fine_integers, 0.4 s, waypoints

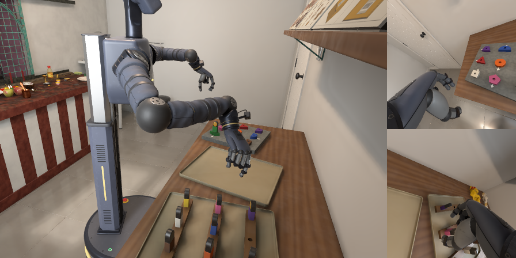R 450 -428 147, -16 -8 -98, 50 -86 -1, 32, tips 15 14 124, 15 79 125, 6 44 74, -10 41 66, -22 39 60. L 419 330 242, 0 0 -100, -92 -38 0, 51, tips 15 -13 124, 24 -79 125, 6 -80 125, -10 -40 66, -21 -39 60. Base. Camera 237 -1157 597, 7 92 -39, 100 -6 5
44983,-42783,14672,29822,8087,-2758,3184,1513,1437,12448,1520,7887,12523,634,4355,7417,-999,4050,6613,-2151,3894,5964,41858,33019,24224,-26102,17451,19,5105,1498,-1348,12446,2411,-7943,12546,610,-7964,12548,-992,-3975,6593,-2146,-3935,5955,0,0,0

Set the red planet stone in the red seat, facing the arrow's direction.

44531,-54933,13467,31230,1543,-2448,3157,1521,1379,12460,1522,7905,12524,633,4294,7439,-1006,4072,6623,-2125,3889,5963,41856,33003,24228,-26098,17448,28,5160,1504,-1355,12448,2410,-7958,12547,608,-7968,12544,-995,-3985,6542,-2127,-3935,5958,0,0,-1
